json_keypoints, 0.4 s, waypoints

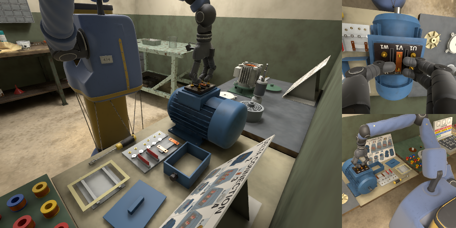R 678 178 270, -2 10 -99, -12 99 10, 16, tips 0 -20 159, 15 18 161, -15 19 161. Camera 1155 -418 534, -65 57 -51, 65 76 2
{"arm": {"points": [679.9, 166.0, 389.5, 679.7, 160.5, 268.3, 675.4, 195.9, 272.0], "thumb": [0.0, -19.6, 158.6], "index": [15.2, 18.1, 161.1], "middle": [-15.2, 19.3, 161.2]}}

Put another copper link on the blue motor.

{"arm": {"points": [686.3, 117.9, 408.9, 686.9, 107.0, 287.3, 682.0, 150.6, 291.4], "thumb": [0.0, -23.6, 158.6], "index": [15.2, 23.1, 160.1], "middle": [-15.2, 22.3, 160.4]}}
